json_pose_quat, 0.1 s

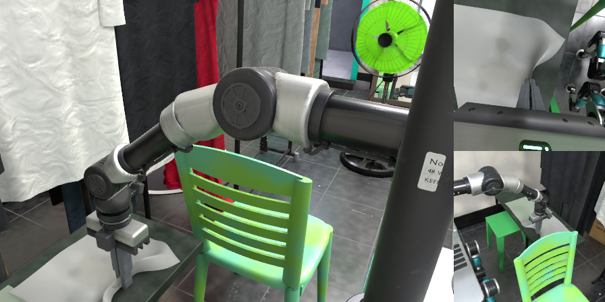R 34 654 578, 0 1 -100, 0 -100 -1, 3. Camera -412 155 1232, 78 43 -46, 48 -88 1
{"arm": {"position": [0.034, 0.654, 0.578], "rotation": [0.004, -1.000, -0.002, 0.001], "gripper": 0.003}}

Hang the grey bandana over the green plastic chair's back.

{"arm": {"position": [0.034, 0.652, 0.621], "rotation": [0.000, -1.000, -0.028, -0.001], "gripper": 0.000}}
